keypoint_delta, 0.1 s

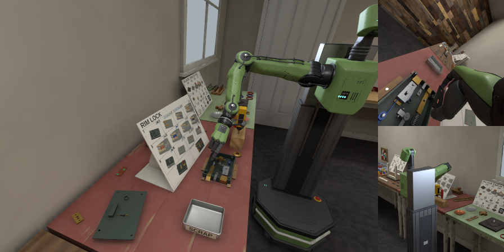R 126 466 640, -32 94 -13, -29 -23 -93, 37, tips 15 11 124, 16 81 125, 7 45 62, -11 43 56. Base. Camera 550, 2 45 89, 100 -3 0

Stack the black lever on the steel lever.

R498503495497497486505505515t500509499i501491499m500499501r500500500 B519500506
